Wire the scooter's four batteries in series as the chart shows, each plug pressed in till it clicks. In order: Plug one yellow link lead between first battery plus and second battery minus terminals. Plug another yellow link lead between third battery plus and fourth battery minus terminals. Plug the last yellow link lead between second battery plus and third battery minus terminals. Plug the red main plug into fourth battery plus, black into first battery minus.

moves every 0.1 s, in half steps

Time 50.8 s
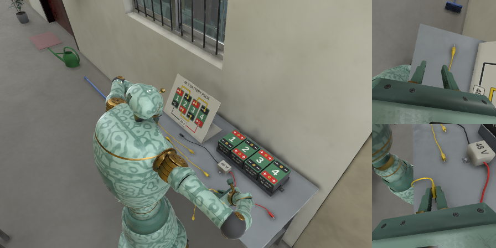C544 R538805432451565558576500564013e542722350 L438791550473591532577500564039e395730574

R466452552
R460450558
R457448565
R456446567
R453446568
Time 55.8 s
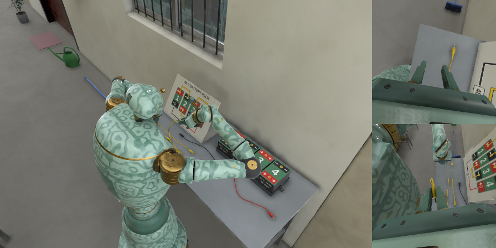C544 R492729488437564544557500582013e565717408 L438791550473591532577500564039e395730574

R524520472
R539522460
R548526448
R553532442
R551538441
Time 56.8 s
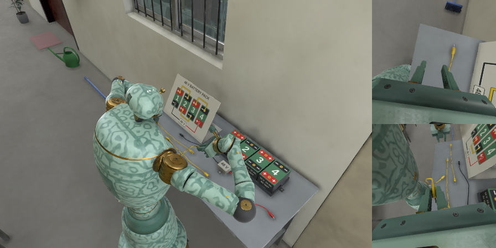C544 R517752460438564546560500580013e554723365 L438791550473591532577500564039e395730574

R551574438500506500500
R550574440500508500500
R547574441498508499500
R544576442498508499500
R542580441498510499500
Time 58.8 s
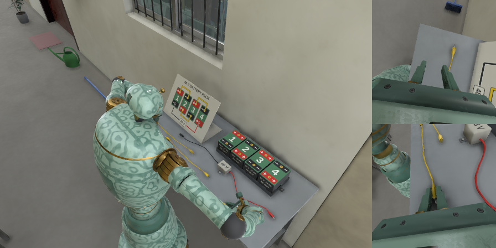C544 R549813418450564558576500565013e542724351 L438791550473591532577500564039e395730574

hold
R500498500
R500498500500502500500
hold
R500500500500500500523
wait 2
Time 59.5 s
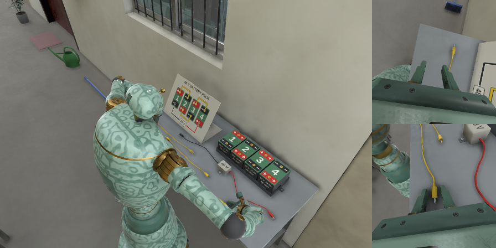C544 R549813418451564559576500564036e542724351 L438791550473591532577500564039e395730574

hold
R500492500 L501500498
R500484500501500498500 L503500495
R502466496503500499500 L508500489
R506442489504500502500 L513500480
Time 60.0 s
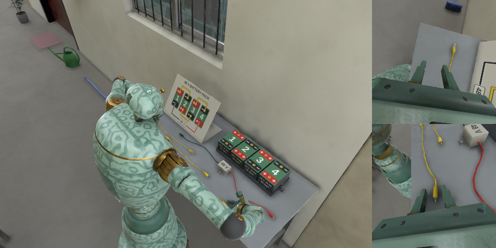C544 R549810418451564559576499564036e541722349 L439791549473591532577500564039e397730574

R508424506515502506500 L519500472
R507412547536504510500 L526502464
R503422590549504510500 L531502458
R499444622554504506500 L534502457
R490474635548506503500 L534502457
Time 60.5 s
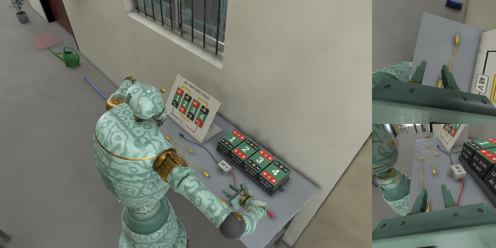C544 R550792429450545574578487561036e542721350 L445792541473590533577500564039e413731575

R480494636538510500500e536556548 L532504456
R468508634528514499500 L533504454
R460518631517516498500 L533504454
R453526624505520498500 L532504456498498499500
R448526624498526499500 L533504454
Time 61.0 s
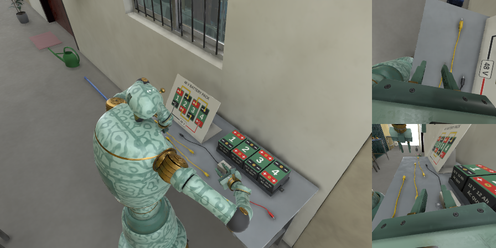C544 R542794467459523588584472546036e549737363 L455793529472590532576500565039e432732571

R449522622487536502503 L533504454
R456516617475548505500 L532504456
R473506599464556508500 L531504455
R493496564455560508500 L532504456e553510469
R511492522448556504500 L531504458500498500500e549512467
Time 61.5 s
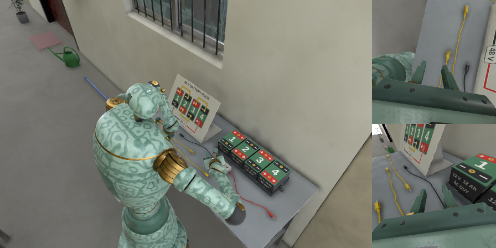C544 R534797494496544590598483513039e550752376 L463794517472591532576500565039e449733564

R519494485438546497500 L532506456
R522500450429528489500 L532506456
R521504425424510485500 L532506456
R521506409423494484500 L532506456
R521506400422482486500 L532508456
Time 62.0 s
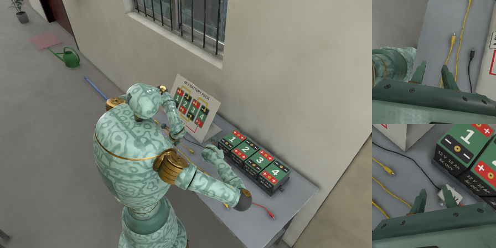C544 R540797481518586548597477504039e558744388 L472796506471590532575500566039e461735554

R521508396421474490500 L532508456499498497500
R523512388422468493500 L532510456
R526520378425468497500 L532510456
R529530368427470497500 L530512457
R528534361429474492500 L530514457498498499500e521522459
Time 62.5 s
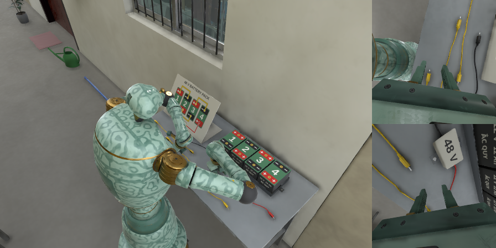C544 R545800454519598496590484540039e561734389 L480799496472590532575500566039e470737543

R521532362435478486500 L529518461e517526459
R513522373443480484500 L525520466e515524463
R506508395453482482500 L520520474e510520469
R500496419465484484500 L514518482501498498500e504518480
R497492446475488487500 L507514490
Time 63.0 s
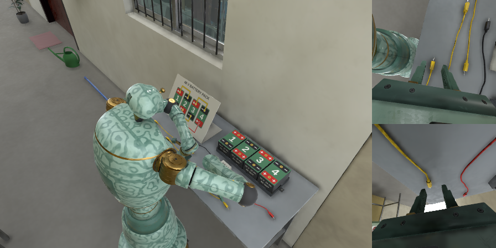C544 R550806421537581455579498562039e561734387 L487804487471591531574500567039e474742534

R498494470486492493500 L500510496
R499496488
hold
hold
R500500500498500499500
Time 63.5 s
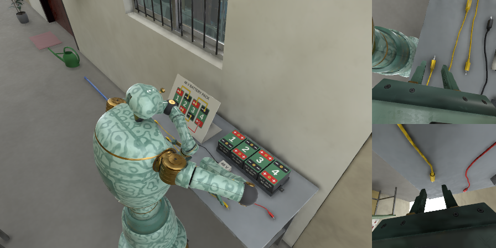C544 R549805417542577452576499565039e561733387 L487805486472591531574499568039e474744534

hold
hold
hold
R499500497500504500500 L499500502
R501504498499510502500 L498504504
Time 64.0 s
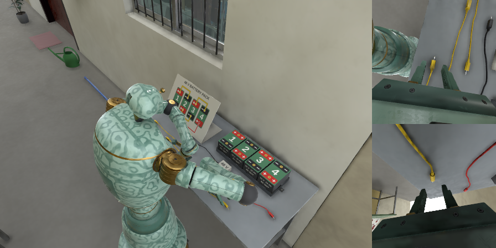C544 R550805417541577450578500563039e561733388 L487806486472591531574499568039e473744534

R502512496499518502500 L495512504499500502500
R502522496500524500490 L495522504499500502490
R502532496500520500500 L496534503
R501538498500512500493 L497538501500500500497
R500532500 L497532501
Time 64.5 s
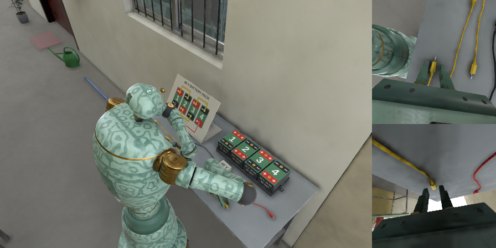C544 R550813417532576444586501551026e561736389 L486813487471590531573501568026e471749533

R500520500 L499520502
L500510500
R498502499
hold
R500500500500500500474 L500498500500500500474
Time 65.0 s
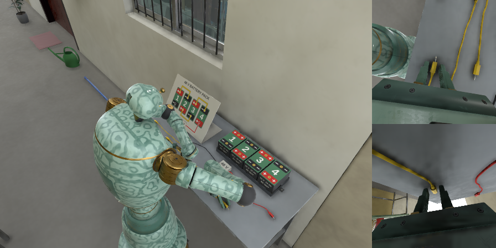C544 R550814417532576444586500551026e560738390 L486815487471591531573501568023e470752533

hold
hold
hold
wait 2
R498486504 L501486498
R498468508502502501500 L505468498499500497500
